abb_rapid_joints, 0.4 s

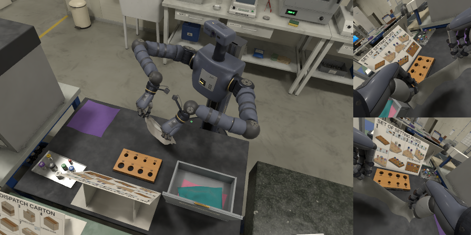R joints 110 35 -97 105 -108 70 -101, 574 -68 1007, 3 16 -99, 100 0 3, 0, tips 13 43 121, 22 50 125, 5 54 122, -12 45 119, -28 49 109. L joints 97 40 -82 103 71 -72 59, 587 92 1006, 1 -16 -99, -99 17 -4, 0, tips 17 -33 123, 21 -47 125, 4 -46 125, -12 -47 122, -28 -49 109. Torso joints 593. Base. Camera 1098 573 2005, -49 -40 -77, -69 72 6
T_ROB_R: MoveAbsJ [110.1,34.8,-97.2,105.3,-108.4,70.3,-101.2], vmax, fine, tool0;
T_ROB_R: g_MoveTo 0.0;
T_ROB_R: Set_thumb [12.9,42.8,120.7];
T_ROB_R: Set_index [21.8,49.6,125.5];
T_ROB_R: Set_middle [4.6,53.8,122.3];
T_ROB_R: Set_ring [-11.9,44.8,118.7];
T_ROB_R: Set_little [-27.8,49.4,109.2];
T_ROB_L: MoveAbsJ [97.3,39.8,-82.1,102.8,70.7,-71.5,59.4], vmax, fine, tool0;
T_ROB_L: g_MoveTo 0.0;
T_ROB_L: Set_thumb [17.0,-33.0,123.3];
T_ROB_L: Set_index [20.9,-47.4,124.7];
T_ROB_L: Set_middle [3.7,-45.9,124.5];
T_ROB_L: Set_ring [-12.3,-46.7,121.7];
T_ROB_L: Set_little [-27.9,-49.2,109.0];
Set_torso [593.5];
Set_base [0.0,0.0,0.0];

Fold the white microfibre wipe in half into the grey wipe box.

T_ROB_R: MoveAbsJ [110.1,34.8,-97.2,105.5,-108.6,70.3,-101.0], vmax, fine, tool0;
T_ROB_R: Set_thumb [20.9,74.4,101.3];
T_ROB_R: Set_index [17.6,22.6,110.4];
T_ROB_R: Set_middle [4.1,49.1,120.4];
T_ROB_R: Set_ring [-11.9,44.6,118.6];
T_ROB_R: Set_little [-27.7,49.3,109.2];
T_ROB_L: MoveAbsJ [97.3,39.8,-82.1,102.9,70.7,-71.6,59.5], vmax, fine, tool0;
T_ROB_L: Set_thumb [21.0,-74.0,101.3];
T_ROB_L: Set_index [18.1,-23.9,111.6];
T_ROB_L: Set_middle [5.6,-34.5,117.6];
T_ROB_L: Set_ring [-12.0,-47.0,121.5];
Set_base [0.0,0.0,13.9];
